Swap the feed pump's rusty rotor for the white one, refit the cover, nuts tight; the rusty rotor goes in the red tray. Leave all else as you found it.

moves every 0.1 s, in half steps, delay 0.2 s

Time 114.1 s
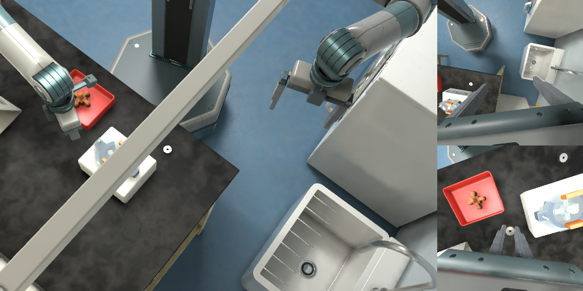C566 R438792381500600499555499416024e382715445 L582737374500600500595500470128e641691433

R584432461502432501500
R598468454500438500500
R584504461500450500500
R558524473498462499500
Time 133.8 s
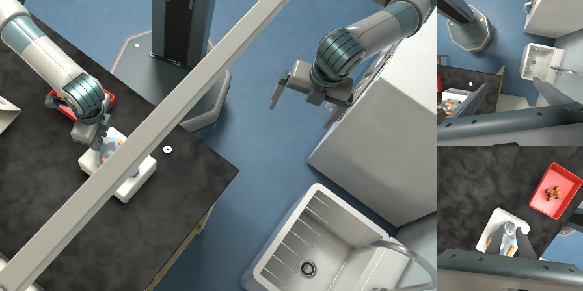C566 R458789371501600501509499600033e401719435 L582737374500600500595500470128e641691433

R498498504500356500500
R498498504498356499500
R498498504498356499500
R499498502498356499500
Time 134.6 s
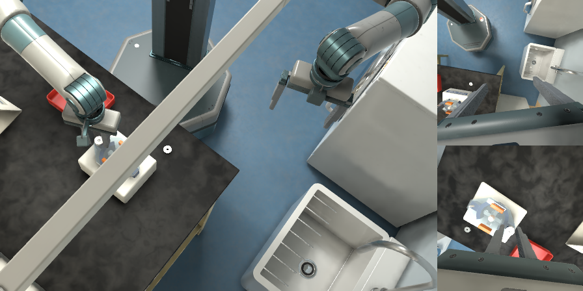C566 R458789371499600501400499500033e401716434 L582737374500600500595500470128e641691433

R498496504500356500500
R499496502500356500500
R499498502501356498500
R499498502501356498500
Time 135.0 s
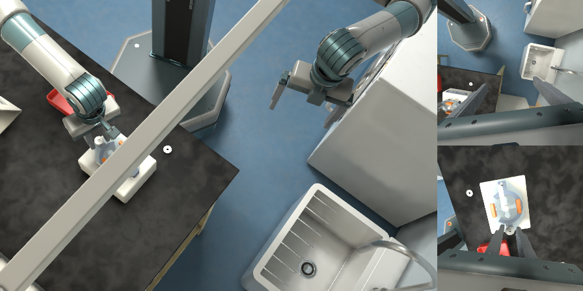C566 R458788371499600500432499427033e401714434 L582737374500600500595500470128e641691433

R498500504500356500500
R498498504500356500500
R498498504500358500500
R499498502500358500500
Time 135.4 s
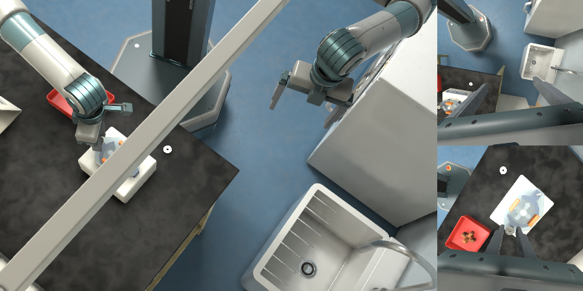C566 R458789371500600500498500400033e401714434 L582737374500600500595500470128e641691433

R499498502500358500500
R499498502500356500500
R499498502500356500500
R498498504500356500500
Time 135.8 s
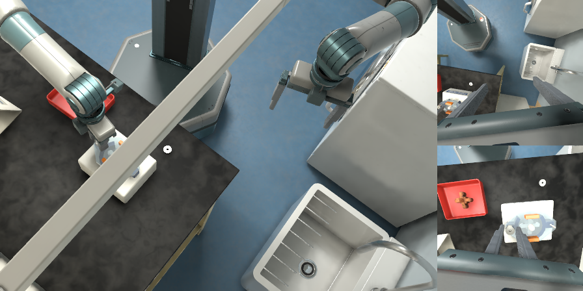C566 R458789371500600500579500439033e401713434 L582737374500600500595500470128e641691433

R498498504500356500500
R498496504500356500500
R498498504500364500500
R498498504500402500500
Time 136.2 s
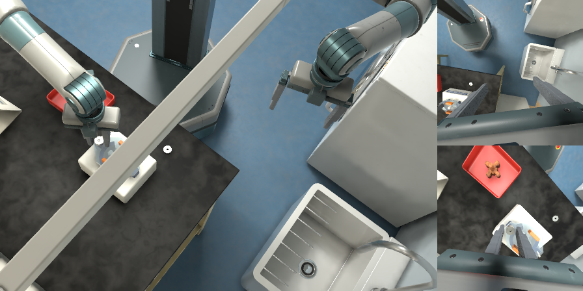C566 R458789371500600500598500517033e400712434 L582737374500600500595500470128e641691433

R498498504500454500481
R499498502500526500500
R499498502500586500500
R499498502500624500500
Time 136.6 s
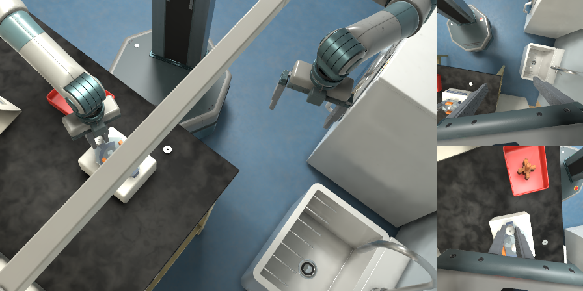C566 R458789371500600500585500552024e401712434 L582737374500600500595500470128e641691433

R499498502500640500500
R499498502500642500500
R499498502500644500500
R499498502500644500500
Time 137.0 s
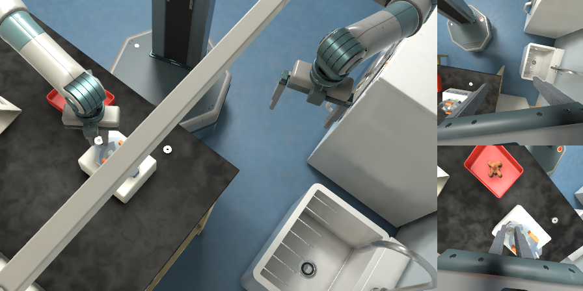C566 R458789371500600500600500490024e400713434 L582737374500600500595500470128e641691433

R499498502500644500500
R499498502500644500500
R499498502500644500500
R499498502500644500500
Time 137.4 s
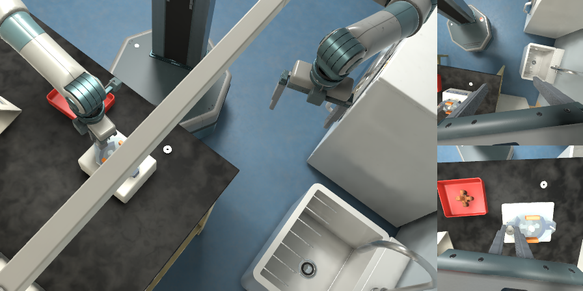C566 R458789371500600500560500420024e400713435 L582737374500600500595500470128e641691433

R499498502500644500500
R499498502500644500500
R499498502500644500500
R499498502500644500500
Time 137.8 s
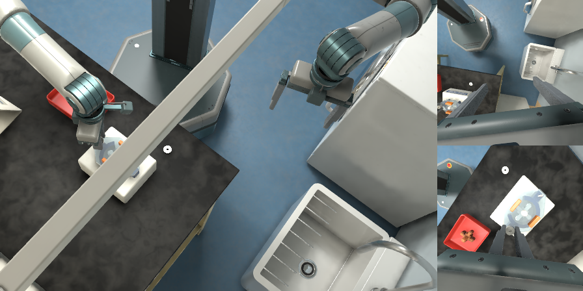C566 R458789371500600500471500404024e401714435 L582737374500600500595500470128e641691433

R499498502500644500500e509502495
R499498502500644500500
R499498502500644500500
R499498502500644500500
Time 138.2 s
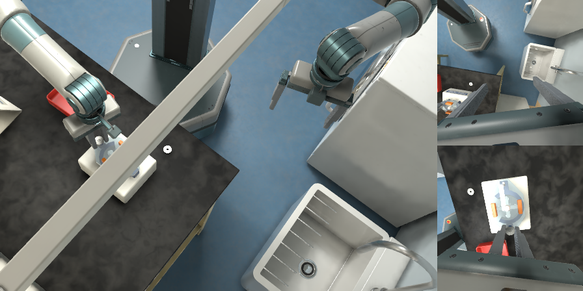C566 R458789371499600500415500448024e401715435 L582737374500600500595500470128e641691433

R499498502500644500500
R499498502500644500500
R499498502500644500500
R499498502500644500500
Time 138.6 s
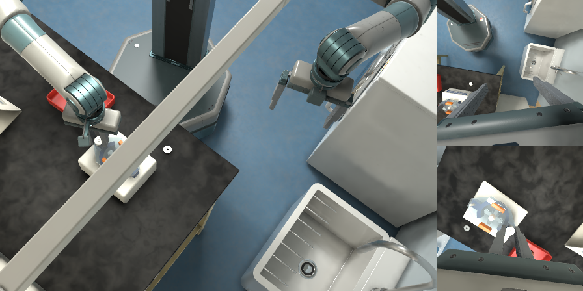C566 R458789371500600501404500528024e401716434 L582737374500600500595500470128e641691433

R499498502500644500500
R499498502500644500500
R499498502500644500500
R499498502500644500500
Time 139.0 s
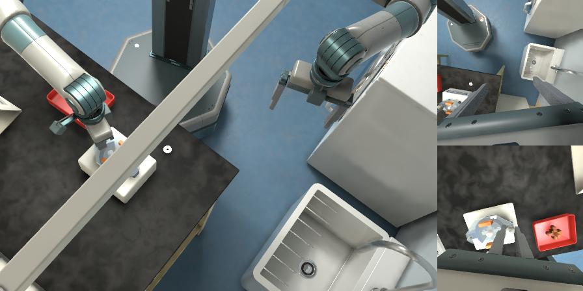C566 R458789371500600501466499594024e401717435 L582737374500600500595500470128e641691433

R499498502500638500500
R499498502500598500500
R499498502500554500500
hold
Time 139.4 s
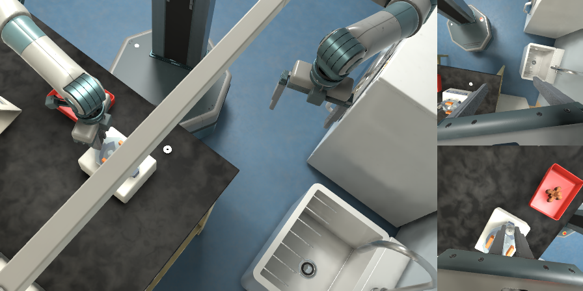C566 R458789371500600500535500594024e401719435 L582737374500600500595500470128e641691433

hold
hold
hold
R499498502500498500510
